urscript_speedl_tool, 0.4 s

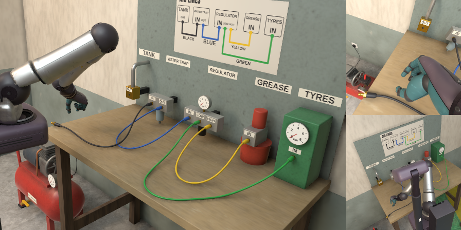R -432 586 1504, -31 91 28, 67 0 74, 15, tips 15 26 124, 15 69 125, 7 43 74, -10 40 66, -22 39 59. Base. Camera 684, 2 36 93, 100 -6 0

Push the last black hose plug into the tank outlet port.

speedl(in_tool([-0.004, -0.032, 0.066, 0.09, 0.01, -0.23]), a=5)
rq_move(213)
set_thumb([0.000, 0.000, 0.000])
set_index([0.000, 0.000, 0.000])
set_middle([0.000, 0.000, 0.000])
set_ring([0.000, 0.000, 0.000])
set_little([0.000, 0.000, 0.000])
set_base([0.000, 0.000, 0.000])
